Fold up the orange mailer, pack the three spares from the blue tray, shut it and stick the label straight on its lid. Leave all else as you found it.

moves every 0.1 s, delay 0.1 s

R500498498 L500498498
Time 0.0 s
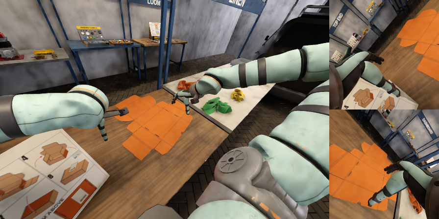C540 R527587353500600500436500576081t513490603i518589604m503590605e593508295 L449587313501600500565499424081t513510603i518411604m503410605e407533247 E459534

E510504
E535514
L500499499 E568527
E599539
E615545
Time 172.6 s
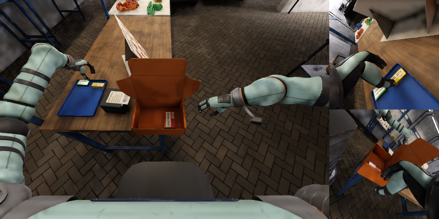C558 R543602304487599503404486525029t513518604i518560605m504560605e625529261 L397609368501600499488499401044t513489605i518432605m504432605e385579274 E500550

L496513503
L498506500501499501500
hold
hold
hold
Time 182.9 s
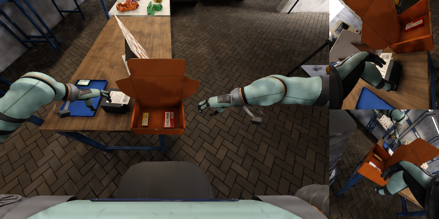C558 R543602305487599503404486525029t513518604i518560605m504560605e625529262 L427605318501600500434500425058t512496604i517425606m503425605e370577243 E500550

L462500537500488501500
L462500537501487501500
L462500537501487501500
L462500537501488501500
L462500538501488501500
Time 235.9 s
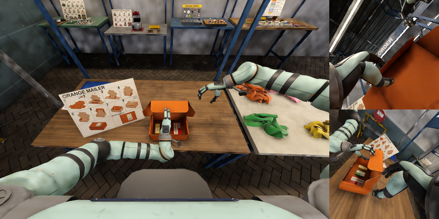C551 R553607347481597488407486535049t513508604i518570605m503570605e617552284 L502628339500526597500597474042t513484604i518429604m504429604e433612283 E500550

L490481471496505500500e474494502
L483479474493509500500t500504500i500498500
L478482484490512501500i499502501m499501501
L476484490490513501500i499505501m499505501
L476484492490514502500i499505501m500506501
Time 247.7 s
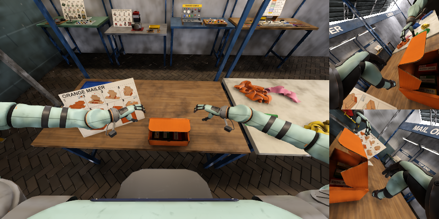C551 R548630338461591517430459559052t513507604i517572605m503572605e624579263 L468619329544587523438548438049t513491605i518430605m503430605e379550282 E500550

R487536528498501487500 L523488486499484506500
R485540521499501489500 L524489486498485506500
R482543510500501493500 L526488485498485506500
R481543499 L527487485498484506500e540507530
R485536491 L528488485498484506500e545511530
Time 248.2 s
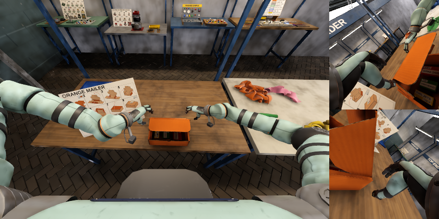C551 R541651350480597514424476561052t513507604i517572605m503572605e611585280 L480614323527591531454540421049t513491605i518430605m503430605e394544297 E500550

R490527489 L530489487498484505500e549514528
R495514493 L533493490497484504500e555519524
R499503497 L537495494496485504500e559518519
L542501499494485503500e562516514
Ri501499500 L545505503493485501500e562512508
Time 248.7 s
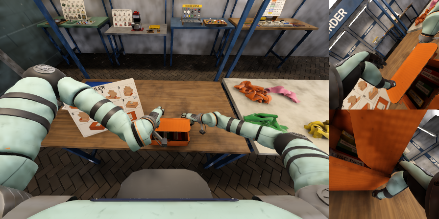C551 R536664348481597515424476561053t513507604i517573605m503572605e605593280 L496610318508595531475532409049t513491605i518430605m503430605e421552311 E500550

R499498499 L547507504493485500500e559510503
L543509505494487500500
L527514505495493500500
Ri500498500 L511517504
L501520500503500498500
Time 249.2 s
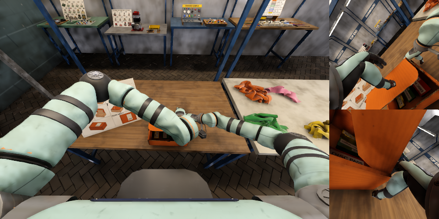C551 R536664348481597515425476561053t513507604i518573605m503572605e604593279 L517616320499598520497520402049t513491605i518430605m503430605e448558312 E500550

L498521497508500498500e502526495
L498518497509500499500e500533493
L499515497509500500500e499532492
Ri501500501 L499513499509500500500e500526492
L499514500507500499500e499521493
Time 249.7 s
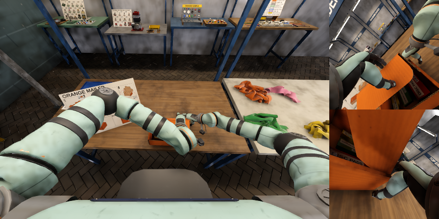C551 R536664348481597515424476561052t513507604i518571605m503572605e605593280 L518626321500595531497531405050t513492605i518430605m503430605e450572309 E500550

L499518501504500499500e498521492
Ri500499500 L499521502e497523491
L499520502t501498500e496521491
L499518502t501497500e496519492
L499516500501500500500e496519491
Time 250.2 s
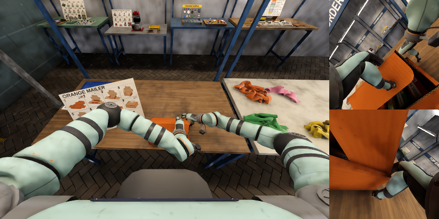C551 R536664348481597515425476561052t513507604i518572606m503572605e605593280 L518636322500593537498537407052t512494604i518429605m503429605e449584305 E500550

L499515498502500500500t501496500m500501500e496519490
L498513498503500500500t501495500i499501500e497516490
L498512497503500499500t502494500i499502500e498513491
L498511496503500499500e499512492
L499511495504500500500t501493500m500502501e500513491
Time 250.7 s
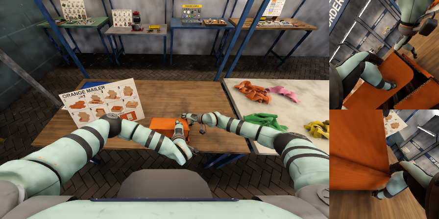C551 R536664348481597515425476561052t513507604i518572606m503572605e605593280 L518644321501591540497540409053t512494604i517429605m503429605e447594300 E500550

Ri500499499 L499511495504500500500e500514490
L498509495504500500500t501492500i500503500e500511491
L498506497t501491500e500506495
Li501503500m500503500
Lm500504500
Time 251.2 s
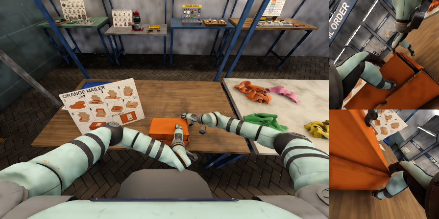C551 R536664348481597515424476561052t513507604i517571605m503572605e605593280 L518649319500588547497547412053t513494604i517429605m503428606e448600295 E500550

Lt500491500i500504500
Ri501500501
hold
Lt500491499m500505499
R498498499
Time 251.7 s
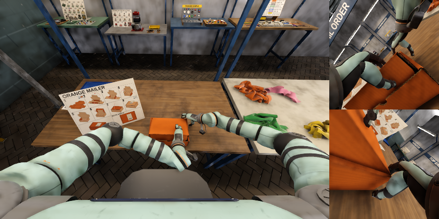C551 R536664348481597515425476561052t513507604i518572605m503572605e605593280 L518649319500588547497547412052t513493605i518429605m503428606e448600295 E500550

Li500505500m500506499
Lt500491499
hold
Lt500491500
Lt500492500
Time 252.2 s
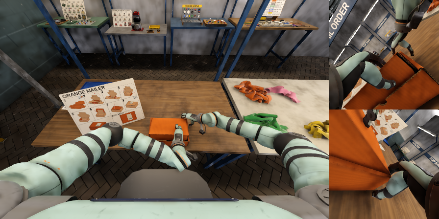C551 R536664348481597515425476561052t513507604i518572606m503572605e605593280 L518649319500588547497547412050t513491604i518429605m503429605e448600295 E500550

L499497498t500498501i501498500m501499500
L498492495t499502501i501494500m501496500e496505497
L496493490t499504501i500493500m500494500e491511492
L491499486499500499500t500504500m500494500e487515487
L488503483498500500500t500505500e485517485
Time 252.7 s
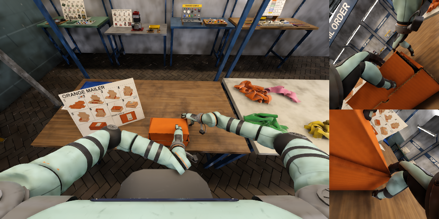C551 R536664348481597515424476561052t513507604i518572606m503572605e605593280 L518647316500589546497546411057t512494605i518424605m504425605e446602292 E500550

L488505482497500500500t500505499m499498500e486517483
Ri499500500 L490509486m499500500e489515484
L495514491m499501500e495510488
R504493503 L498517494
R512485509 L499515496m500503500
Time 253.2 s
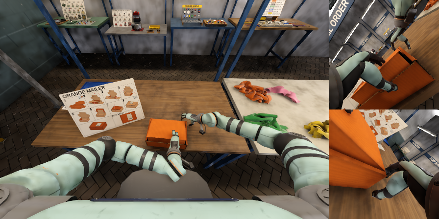C551 R536664348481597515424476561052t513507604i518572606m503572605e605593280 L513653309501590544497544410068t512500605i518420605m503419605e440611285 E500550

R515477510 L499513498i499503500
R513471507t500501500 L499512498i499502500m500501500
R508463501500499499500t500506500i500495500m500494500 L495495497t500494500i500501500
R505456494499499499500t500512500i500489500m500488500 L490471497500501500500t500488500e486497504
R499461480497496497500t500512500i500489500m500488500 L477465498501501500500t500488500e474493507
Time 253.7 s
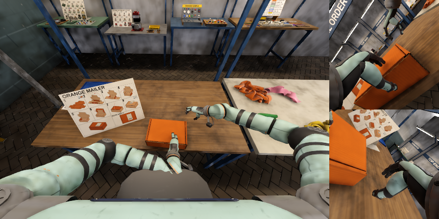C551 R543649351482597515424476560046t513510604i517569606m503569605e610584280 L512655308501590543497543410064t512497605i517422605m503420605e439612283 E500550

R491475463495493494500t500511500i500488500m500488500 L461474500503502500500t500494500i500501500e460490507
R486486452495491493500t500510500i500487500m500488500e511494489 L451482501504502500500i500506500m500504500e452485507
R484491449495490492500t500510500i500493500m500490500e508507485 L448485501504502500500t500499500i500504500m500503500e450480506
R488493462496493494500t500504500i500493499m500495500e503509489 L448486502503502500500t500497500i500508500m500508500e451474505
R494497483t500504500m500498500 L448486502503502500500i500511500m500512500e452469504
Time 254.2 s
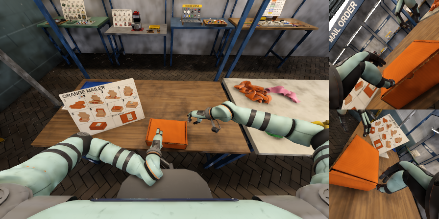C551 R539638331492599506414490551013t513526605i517552606m503550605e618577275 L490643309504588548493548412051t512488605i518426605m503423605e419605286 E500550

R498499495t500502499 L449486502504502500500t500497500i500506500m500512500e453465502
R499499499499499500500t500506498i500495499m500498499 L449487502504502500500i500505500m500505500e455461499
Rt500501500i501500500m500499500 L448486502503502500500t500501500i500501500m500499500
Rt500504499i500498499m500499499 L448486502503502500500t501496500i500504500m500501500e455458485
Rt501507498i500497499m500498499 L449486501503502500500t500499500i500502500m500503500e458456480
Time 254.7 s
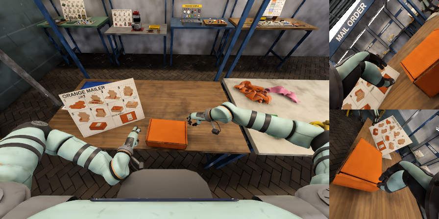C551 R538638329493600504414492549005t513530604i518548605m503549605e619578274 L462636310507585553490553416039t512486605i518435605m503433605e393585286 E500550

Rt500499500i500501500m500500501 L449486501503502500500t500497500i500502500m500502500e462455474
Rt500501500i500499500m500499500 L452487501503502500500t500501500m500502500e466457469
Rt500504499i500497499m500498499 L457488501503502500500e472464465
Rt499497501i500502501m500501500 L467490501t500501500e481473471
L480494500502501500500
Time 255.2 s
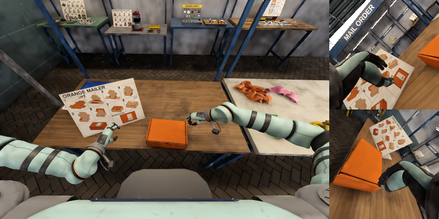C551 R538638329493600504414492549000t513535603i518545604m503547604e619578275 L437629311509582557487557419035t513485605i518437605m503437605e373562271 E500550

L491497500
Rt500498501
hold
hold
hold
hold
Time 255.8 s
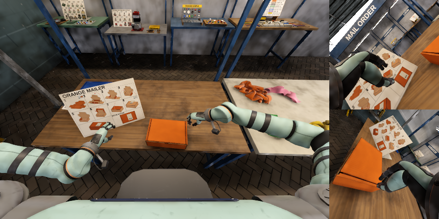C551 R538638329493600504413492549006t513530604i518549605m503549605e619578275 L433629312509581558486558420035t513485605i518437605m503437605e370558266 E500550

hold
R501499498
L500498499
R501499499
hold
L500499499
R496500497500499500500
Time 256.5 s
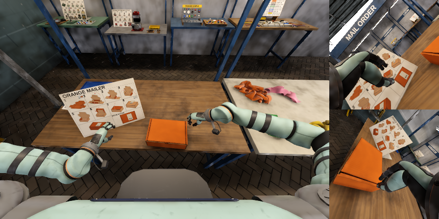C551 R539638329493600504413492549006t513530605i518549605m503549605e619578274 L433628311509581558486559420035t513485605i518437605m503437605e370557266 E500550

R481502489499494499500e490517503
R467504482499489497500e481528507
R461506479499487497500
R460506478499486497500
R460505478499486497500
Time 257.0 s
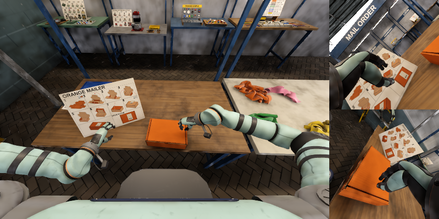C551 R524641321496600501406496535006t513530605i518549605m503549605e612586278 L433628311509581558486559420035t513485605i518437605m503437605e370557266 E500550

R462508479499487497500
R468517482499490498500
R476523487500493499500
R487519492
R497512497500499500500e494504500
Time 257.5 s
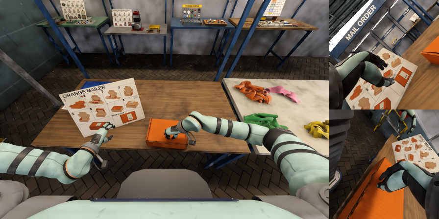C551 R507650312500600500401500516006t513530605i518549605m503549605e599594285 L433628311510581558486558420035t513485605i518437605m503437605e371557266 E500550

R501509499e498501500
R502508499
R501504499
R501498499
R501485499
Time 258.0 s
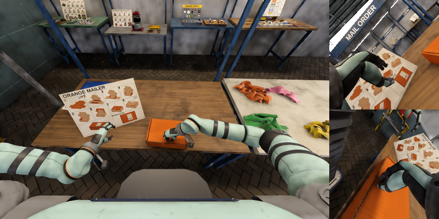C551 R507654312500600500401500516006t512530604i518549605m503549605e597596285 L433629312509581558486559420035t513485605i518437605m503437605e371558266 E500550

R504474501
R514474507500501501500
R526479513500503503500
R535484517501503504500
R539489519501503504500e525483488
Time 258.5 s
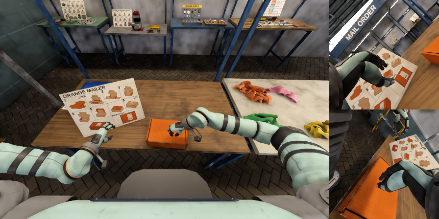C551 R515643316497600500402497519006t513530605i518549605m503549605e603591284 L433629311510581558486559420035t513485605i518437605m503437605e371558266 E500550

R537491518501503504500e522484488
R531492516501503503500
R520494510
R511496505500501501500
R505498502
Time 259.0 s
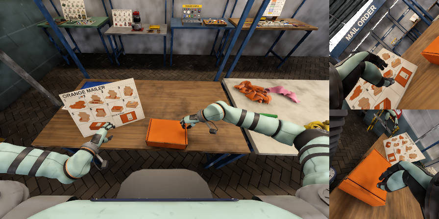C551 R530639325492600502403492523006t513530605i518549605m503549605e613584278 L433629312509581558486559420035t513485605i518437605m503437605e370558266 E500550

hold
R500499499
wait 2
B500506500
B500516499
B499527498
